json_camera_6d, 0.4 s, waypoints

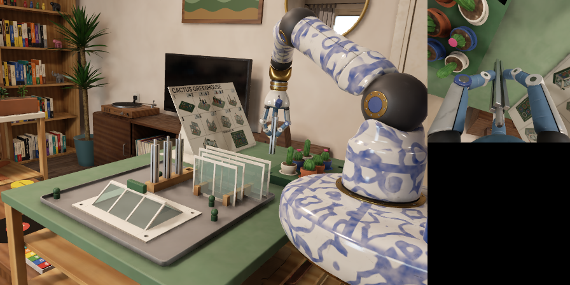R 213 -37 1283, -6 97 25, -80 -20 57, 16, tips 0 -15 145, 15 8 146, -14 7 146. Base. Camera 410, 6 -97 -25
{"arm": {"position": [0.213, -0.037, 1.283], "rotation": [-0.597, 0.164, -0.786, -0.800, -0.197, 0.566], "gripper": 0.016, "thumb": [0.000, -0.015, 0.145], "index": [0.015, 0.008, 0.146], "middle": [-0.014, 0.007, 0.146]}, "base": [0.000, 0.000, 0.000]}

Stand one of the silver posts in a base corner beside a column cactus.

{"arm": {"position": [0.303, -0.046, 1.324], "rotation": [-0.597, 0.172, -0.784, -0.800, -0.194, 0.567], "gripper": 0.001, "thumb": [0.000, -0.006, 0.140], "index": [0.000, 0.000, 0.138], "middle": [0.002, 0.000, 0.137]}, "base": [0.000, 0.000, 0.000]}
